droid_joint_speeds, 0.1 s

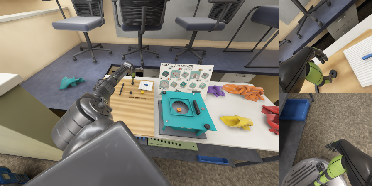R joints -31 14 0 63 85 -17 0, 141 -259 501, 16 70 -69, 54 -65 -53, 96, tips 15 -12 123, 21 106 124, 4 106 125, -13 107 122, -28 104 102. L joints 32 53 -11 49 37 -53 21, 502 675 842, 0 0 -100, -73 -68 0, 44, tips 15 -17 125, 23 -76 125, 6 -77 126, -10 -41 66, -21 -39 60. Torso joints 455. Base. Head 50 47. Camera 71 64 1425, 44 53 -73, 77 -64 0

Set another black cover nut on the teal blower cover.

[0.00, 0.00, 0.00, 0.00, 0.00, 0.00, 0.00, 0.00, 0.000, 0.000, 0.000, 0.000, 0.000, 0.000, 0.000, 0.000, 0.000, 0.000, 0.000, 0.000, 0.000, 0.000, 0.000, 0.01, -0.02, -0.01, -0.08, 0.00, 0.06, -0.04, 0.53, 0.000, 0.000, 0.000, 0.000, 0.000, 0.000, 0.000, 0.000, 0.000, 0.000, 0.000, 0.000, 0.000, 0.000, 0.000, 0.000, 0.000, 0.000, 0.00, 0.00, 0.00]
